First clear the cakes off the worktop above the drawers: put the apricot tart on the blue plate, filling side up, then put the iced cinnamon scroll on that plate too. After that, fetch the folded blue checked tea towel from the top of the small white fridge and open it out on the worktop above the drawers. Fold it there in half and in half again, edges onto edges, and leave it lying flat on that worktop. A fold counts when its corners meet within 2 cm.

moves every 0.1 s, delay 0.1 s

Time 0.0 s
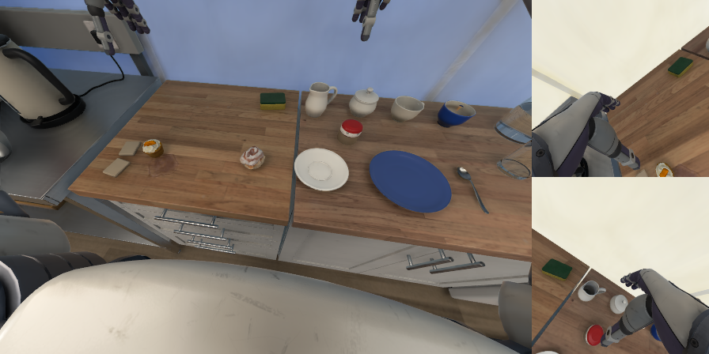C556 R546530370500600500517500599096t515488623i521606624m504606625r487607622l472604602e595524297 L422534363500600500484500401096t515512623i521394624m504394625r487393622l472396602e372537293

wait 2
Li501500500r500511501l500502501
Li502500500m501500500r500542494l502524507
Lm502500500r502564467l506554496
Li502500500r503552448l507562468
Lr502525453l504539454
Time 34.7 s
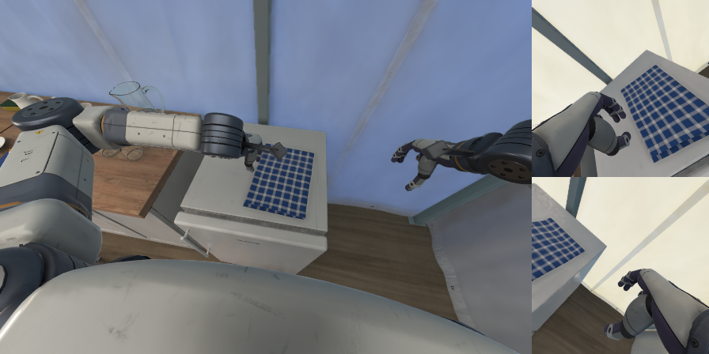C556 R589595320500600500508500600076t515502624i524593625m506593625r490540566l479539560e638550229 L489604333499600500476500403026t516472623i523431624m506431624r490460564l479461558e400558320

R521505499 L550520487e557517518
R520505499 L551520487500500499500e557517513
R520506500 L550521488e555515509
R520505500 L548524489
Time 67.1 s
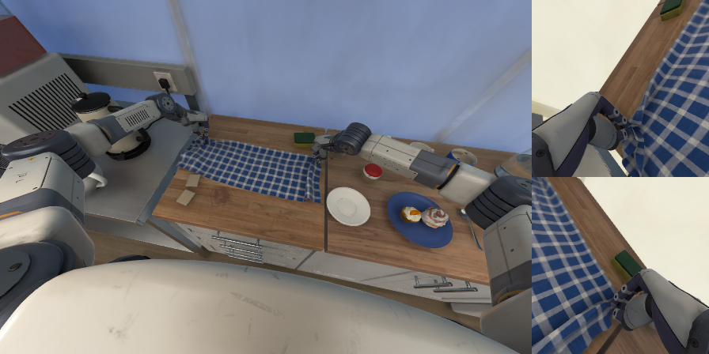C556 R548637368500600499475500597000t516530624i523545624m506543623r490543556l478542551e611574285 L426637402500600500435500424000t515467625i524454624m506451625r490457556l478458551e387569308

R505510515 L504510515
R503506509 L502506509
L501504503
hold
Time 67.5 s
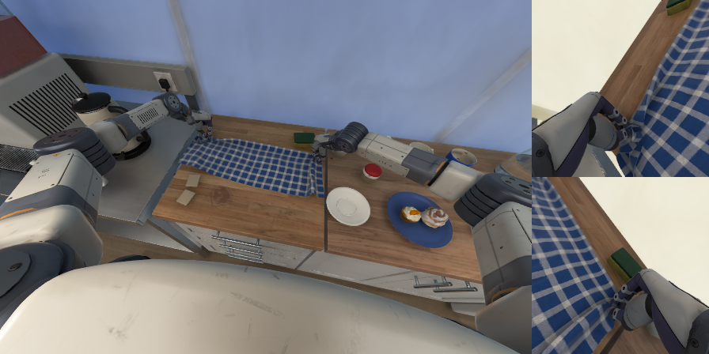C556 R549640374500600500475500597000t515530624i523545624m506543623r490543556l478542551e607575287 L428640407500600500435500424000t515467625i524454624m506450626r490457556l478458551e395571313

hold
hold
L500501501
hold
hold
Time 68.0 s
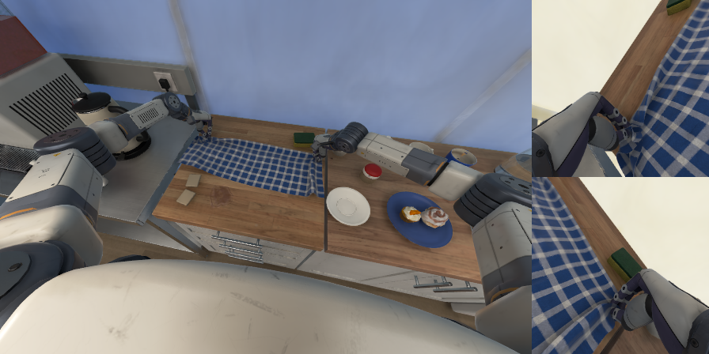C556 R549640374500600500475500597000t515530624i523545624m506543623r490543556l478542551e607575287 L428640407500600500435500424000t515467625i524454624m506450626r490457556l478458551e395571314

hold
L500500501
hold
hold
hold
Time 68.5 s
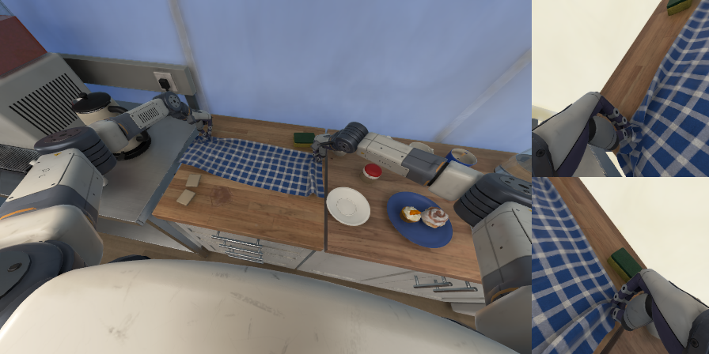C556 R549640374500600500475500597000t515530624i523545624m506543623r490543556l478542551e607575287 L428639407500600500435500424000t515467625i524454624m506451626r490457556l478458551e395571314

L500500500
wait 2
L500501501
hold
Rt503529489i496490495m499492494r500499501l500500501 Lt504468486i495511494m499513491
Rt501514496i500505501m500507500r500500503l501498502 Lt502485495i499497500m500499497r500502504l500500502
Rt500495500i502522502m501525503r500496506l500499504 Lt500508500i500478502m501482500r500504505l501503504
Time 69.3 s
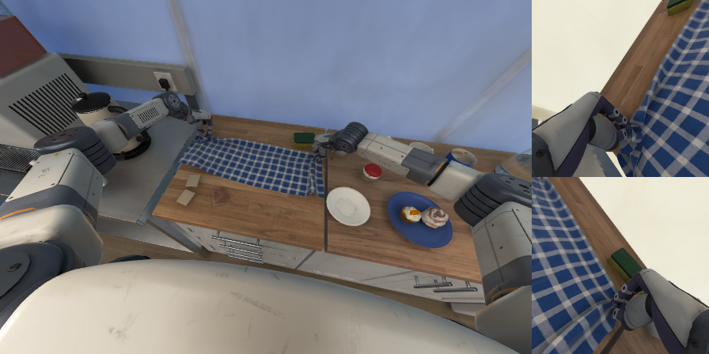C556 R549640374500600500475500597000t515530624i523545624m506543623r490543556l478542551e607575287 L428639407500600500435500424000t515467625i524454624m506451626r490457556l478458551e395571314

Rt500485501i502528501m501529503r500498508l500498505 Lt500518500i500471502m500478500r500502509l501502507
Rt499480501i500525500m500525501l500499504 Lt500522500i499476500m500480499
Rt500488501m500515500r500500504 Lt500514500i499485499m500486500r500499504l500500504
Ri500505500m500507500r500500502l501500502 Lt500504500i499495499m500493500r500500502
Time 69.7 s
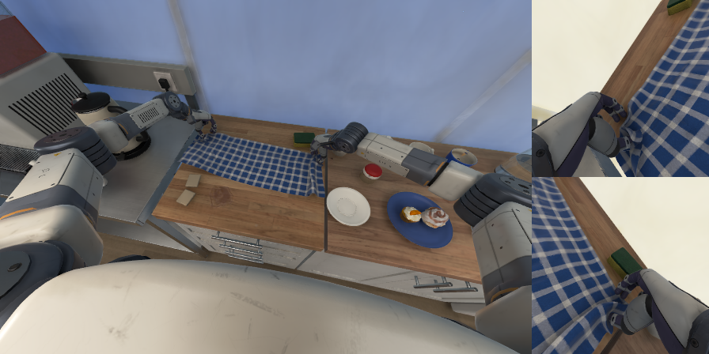C556 R549641374500600500475500597041t515518624i523574626m506573625r490541564l478539556e607575287 L428640407500600500435500424040t515482624i525426626m506428625r490460565l479461558e395571313

Rm500502500
Rt500501500r500500501l500500502 Ll500500501
Rl500500502
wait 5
R500497500 L499500499
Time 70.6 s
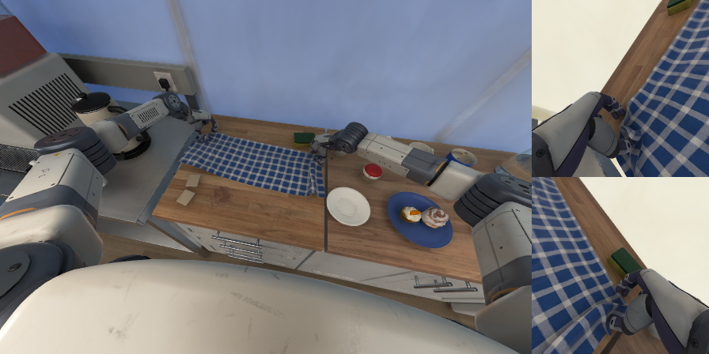C556 R549641374500600500475500597045t515517624i524577626m506577625r490540566l478539559e607576287 L428640407500600500435500424046t515484624i524423625m506423625r490460566l478461560e395571313

R500495500 L499499498
R500493500 L499496498
R500489500 L500490499
R500482500 L500482500
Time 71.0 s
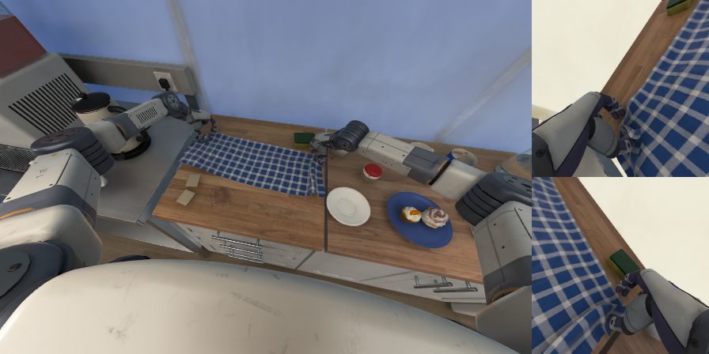C556 R549639374500600500475500597045t515517624i524577626m506577625r490540566l478539559e608575287 L428639407500600500435500424046t515484624i524423625m506423625r490460566l478461560e394571313

R500474499 L500474499
R499466497500501500500 L499466497500499500500
R497465488500505500500 L494465490500496500500
R493474474500510500500 L487474478500491500500
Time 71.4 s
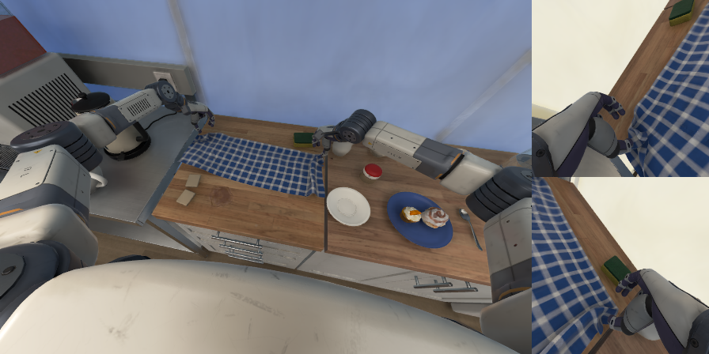C556 R549630373500600500475500597045t515517624i524577626m506577625r490540566l478539559e610570287 L428629406500600500435500424046t515484624i524423625m506423625r490460566l478461560e391567312

R490486462500514500500 L482485466499487500500
R488494457500517500500 L479494460500485500500e462484464
R488499455499518500500 L479499459500485499500e466486463
R489502455499518500500 L479502460500484499500e470488462
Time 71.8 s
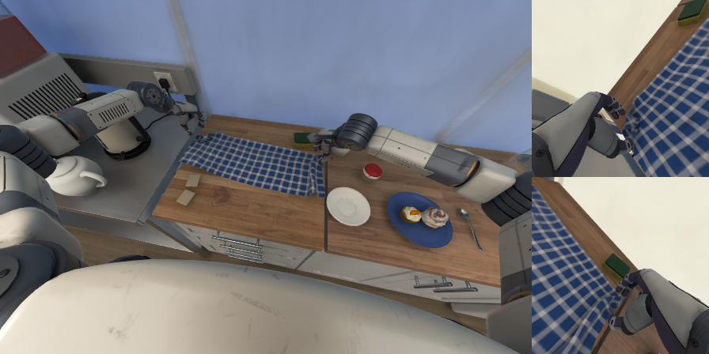C556 R545622358500600501495499600045t515517624i524577626m506577625r490540566l478539559e614569284 L421622393499600501450500414046t515484624i524423625m506423625r490460566l478461560e378560301

R490507459499517500500 L482507463499485499500
R491517467500514499500 L485516470499488500500
R494524478499509499500 L490523480499493500500
R497524490499504500500 L495523492500497500500
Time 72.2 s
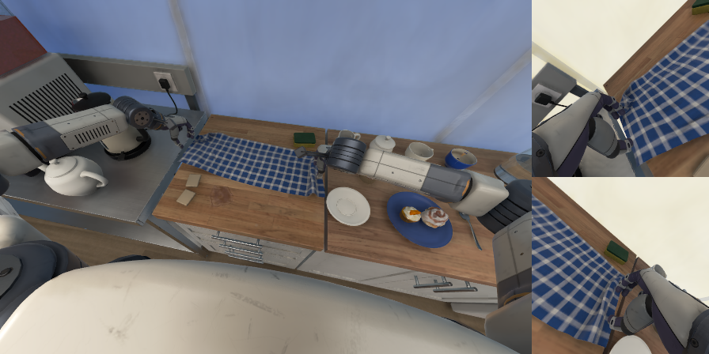C556 R542626344500600501516499599045t515517624i524577626m506577625r490540566l478539559e614573282 L414626380500600500466500406046t515484624i524423625m506423625r490460566l478461560e368557288

R499517497 L499518498
R500509500
R500503500 L500502500
hold
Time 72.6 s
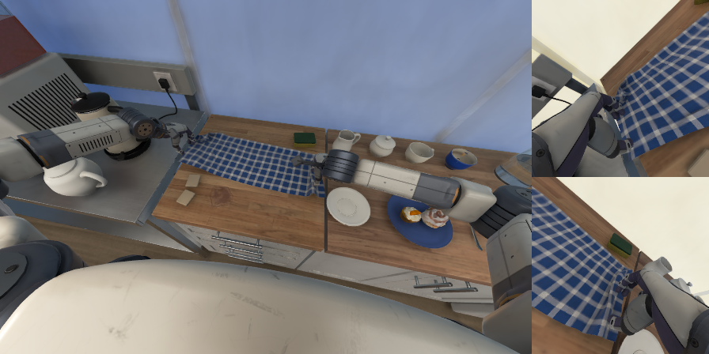C556 R541632342500600500518500598045t515517624i524577626m506577625r490540566l478539559e613577281 L413632378500600500468500405046t515484624i524423625m506423625r490460566l478461560e368558286

hold
R494507500t500505500i500494500m500496500 L501505502t500495500i500505500m500504500
R488514500 L502509504m500505500
R488519499t500505500i500494500m500496500 L501514504t500495500i500505500
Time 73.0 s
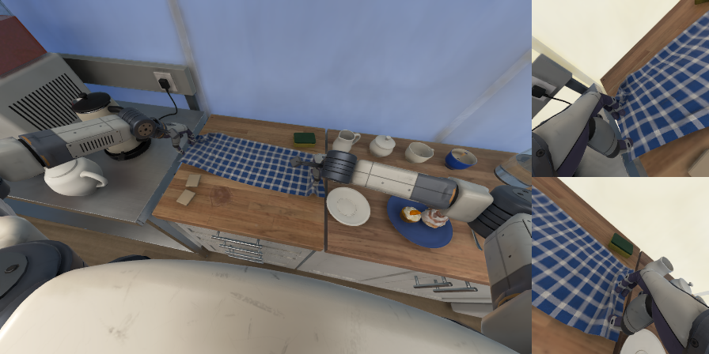C556 R540633342500600500518500598041t515519624i524574626m506575625r490540566l478539559e612577282 L413633379500600500468500405042t515482625i524425625m506425625r490460566l478461560e368559287

R492519499t500504500i500497500m500496500 L500515503t500495500i500504500m500505500
R501515498t500506499i500496499r500500499 L500514501t500496499i499502500m500501500
R509510497t500502500i500499500r500499500 L501509501t501488497i499506499m500506498r500500498l501500498
R514504497t500505499i500495499m500498499r500500499l501500499 L501506500t500497500i500502500m500502500r500500499l501500500
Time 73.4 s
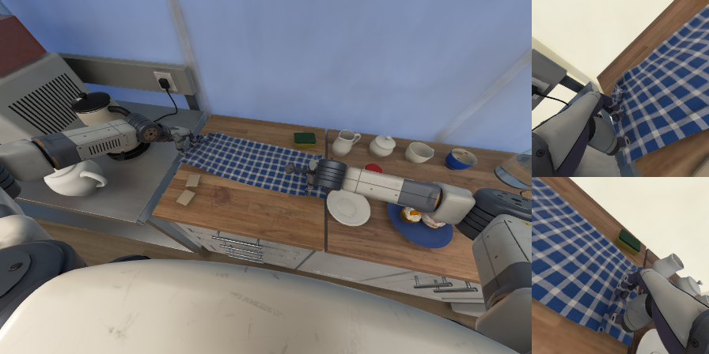C556 R538640341500600500518500598029t515525624i524568625m506570625r490540566l478539559e609581282 L414638380500600500468500405031t515476624i524430625m506429625r490460566l478461560e369561288

R515502497t501510498i499493499m500495499r500500497l501500497 L500505500t500492498i500504499m500505499r500500498l500500498
R514501497 L500504500t499505501i500498500m500499501r500500501l500500501
R514501498t500505499r500500497 L500503500i500498501
Rt499500500i500499500r500500497l500500498 L500502500
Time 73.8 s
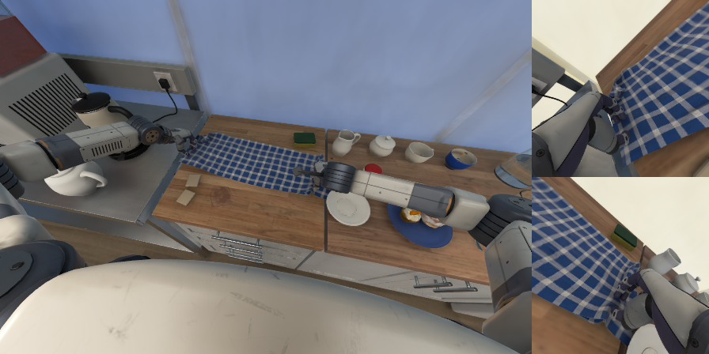C556 R544641340500600500518500598015t516534622i523562624m506566624r490540563l479539557e613580279 L414640380500600500468500405024t515471623i523433625m506433625r490460565l479461559e370561289

R504500499t499497501m500500501l500500498 Lt500503501
Rt499497501i501501501r500501498
Rt500497501l500501499
Rr500501500l500500501
Rr500500502
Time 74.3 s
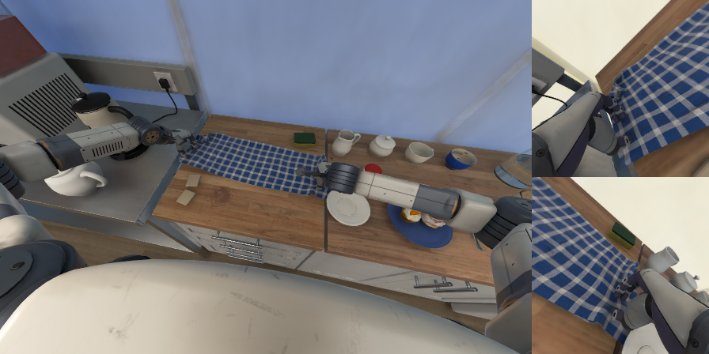C556 R545641340500600500518500598019t515530624i524562625m506566625r490541560l479540555e615580277 L413640380500600500468500405030t515476624i524431626m506431625r490460566l479461559e370562289

Rl500499502
R500499500r500500502
R502495500t500498500i500502500m500501500r500500502l500500502
R504491500t500495500i500505500m500503500
R507493500t500494500i500507500m500504500r500500502l500500502
R508497499r500500502
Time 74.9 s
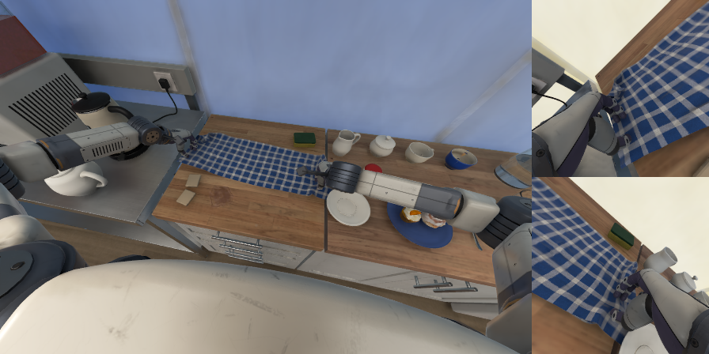C556 R546640339500600500518500598021t515529624i524563625m506566625r490541563l478539557e616579277 L414640380500600500468500405030t515476624i524431626m506431625r490460566l479461559e370562289

R506500499
Rr500500502l501500501
hold
R500500500
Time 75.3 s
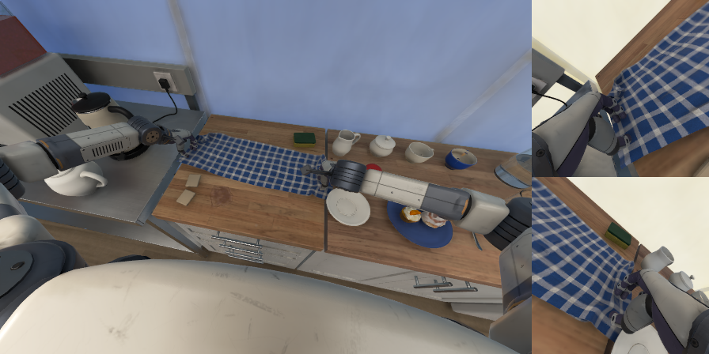C556 R548638339500600500518500598031t515524624i524570625m506570625r490540566l479539559e617578275 L413640380500600500468500405030t515476624i524431626m506431625r490460566l479461559e370562289

hold
R500502500 L501501500
R500505500 L501503500
R500508500 L500505500
R500509500 L500506500
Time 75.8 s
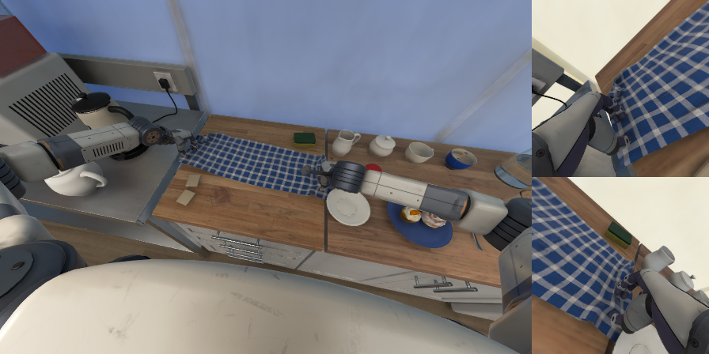C556 R548640339500600500518500598031t515524624i524570625m506570625r490540566l479539560e617578275 L414641380500600500468500405030t515476624i524431626m506431625r490460566l479461559e370562289

R500509500 L500505500
R500508500t500503500i500499500m500499500r500500499 L500505500
R500507500t500507499i499496499m500497499r500500497l500500497
R500507500 Li500499499
